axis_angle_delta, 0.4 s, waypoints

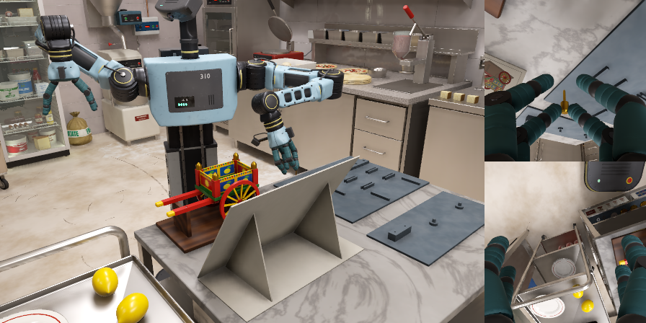R 263 -395 365, 0 0 -100, 0 100 0, 112, tips 19 -66 131, 19 66 131, -19 66 131, -19 -66 131. L 398 246 143, 21 32 -93, -84 55 0, 22, tips 19 19 131, 19 -19 131, -19 -11 131, -19 11 131. Base. Camera 1523 -227 645, -90 25 -37, 28 96 -2

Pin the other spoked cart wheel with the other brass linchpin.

right position: 0.0 0.0 0.0
left position: -0.1 -0.2 0.0; rotation: 0.00 0.11 -0.99 2.4; gripper: 2.2; index: 0.0 0.0 0.0; middle: 0.0 0.9 -0.3; ring: 0.0 -0.7 -0.3
base: 0.0 0.0 0.0
